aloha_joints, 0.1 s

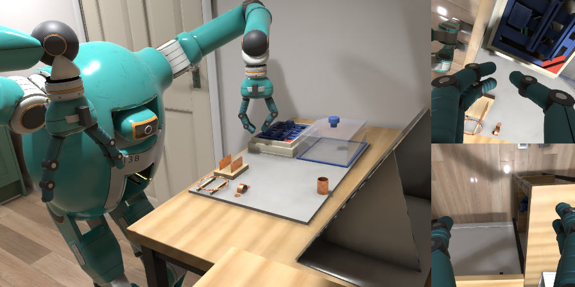R joints -4 114 49 133 -61 89 147, 311 -295 161, 0 0 -100, 0 100 0, 126, tips 0 -75 146, 12 74 147, -12 74 147. L joints 132 90 -104 133 -75 75 86, 373 243 93, 1 -2 -100, 93 36 0, 16, tips 0 17 144, 12 -17 146, -12 -15 146. Torso joints 416. Base. Camera 878 -652 437, -56 75 -35, 82 57 -8
[2.302, 1.578, -1.812, 2.326, -1.306, 1.304, 1.500, 0.12, 0.000, 0.017, 0.144, 0.012, -0.017, 0.146, -0.012, -0.015, 0.146, -0.072, 1.990, 0.849, 2.319, -1.058, 1.553, 2.558, 1.00, 0.000, -0.075, 0.146, 0.012, 0.074, 0.147, -0.012, 0.074, 0.147, 0.416, 0.000, 0.000, 0.000]

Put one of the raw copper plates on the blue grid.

[2.310, 1.413, -1.785, 2.353, -1.306, 1.252, 1.548, 0.09, 0.000, 0.013, 0.143, 0.012, -0.014, 0.145, -0.012, -0.011, 0.145, -0.071, 1.989, 0.850, 2.318, -1.057, 1.554, 2.558, 1.00, 0.000, -0.075, 0.146, 0.012, 0.074, 0.147, -0.012, 0.074, 0.147, 0.416, 0.000, 0.000, 0.000]
